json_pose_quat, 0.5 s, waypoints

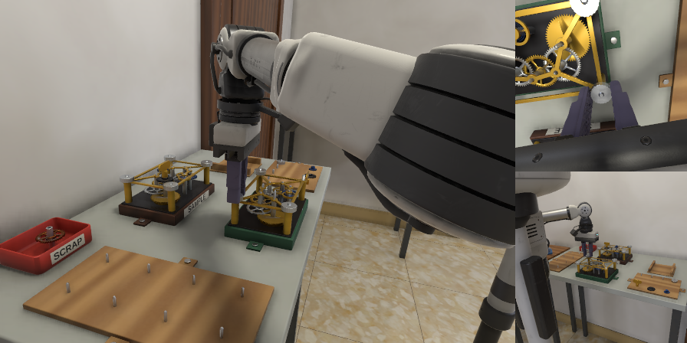R 637 40 82, 0 1 -100, -7 100 1, 24. Base. Camera 471 513 294, 25 -91 -33, -96 -29 6
{"arm": {"position": [0.637, 0.040, 0.082], "rotation": [0.002, -0.036, 0.999, 0.003], "gripper": 0.024}, "base": [0.000, 0.000, 0.000]}

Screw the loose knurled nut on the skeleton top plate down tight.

{"arm": {"position": [0.637, 0.039, 0.082], "rotation": [0.003, 0.535, 0.845, 0.004], "gripper": 0.019}}
